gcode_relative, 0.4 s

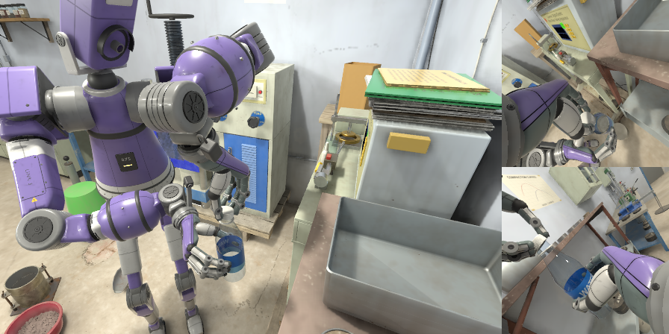R 477 206 14, 60 77 -22, 79 -61 0, 48, tips 16 12 125, 21 75 126, 4 75 125, -12 75 121. L 481 208 138, 7 -16 -98, 42 -89 18, 22, tips 16 -28 124, 21 -64 125, 4 -66 125, -13 -60 121. Camera 843 115 442, -81 32 -49, 37 93 -1

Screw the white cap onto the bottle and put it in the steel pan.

T1 G91 G1 X0.0 Y0.0 Z0.0 A0.0 B0.0 C0.0 S33.5
T2 G91 G1 X-1.1 Y2.4 Z-3.7 A8.4 B4.2 C0.3 S7.3
T2 M100 (thumb) 0.9 -1.5 -0.9
T2 M100 (index) -0.2 1.8 -1.0
T2 M100 (middle) 0.0 1.1 -0.1
